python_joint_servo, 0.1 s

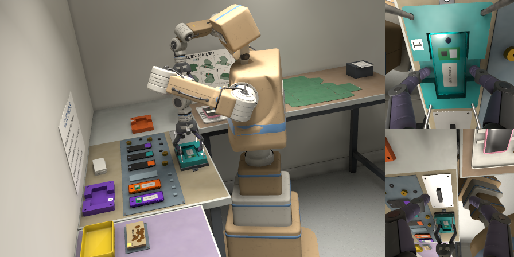R joints 143 43 -124 104 -73 44 -45, 372 -287 184, -6 23 -97, -97 -24 0, 68, tips 0 -43 146, 0 42 147. L joints 116 3 -107 117 -65 13 45, 293 75 34, 0 0 -100, 93 36 0, 68, tips 0 42 146, 0 -42 147. Torso joints 399. Base. Camera -118 1620 810, 22 -89 -39, -97 -19 -12
right.servo_j([2.490, 0.748, -2.171, 1.810, -1.276, 0.768, -0.783])
right.gripper.move(0.068)
right.move_thumb(0.000, -0.043, 0.146)
right.move_index(0.000, 0.042, 0.147)
left.servo_j([2.027, 0.048, -1.875, 2.042, -1.137, 0.231, 0.779])
left.gripper.move(0.068)
left.move_thumb(0.000, 0.042, 0.146)
left.move_index(0.000, -0.042, 0.147)
torso.move(0.399)
base.move(0.000, 0.000, 0.000)

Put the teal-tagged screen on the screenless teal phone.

right.gripper.move(0.069)
left.servo_j([2.095, 0.065, -1.823, 2.021, -1.166, 0.325, 0.761])
left.gripper.move(0.069)
left.move_thumb(0.000, 0.043, 0.146)
left.move_index(0.000, -0.043, 0.147)
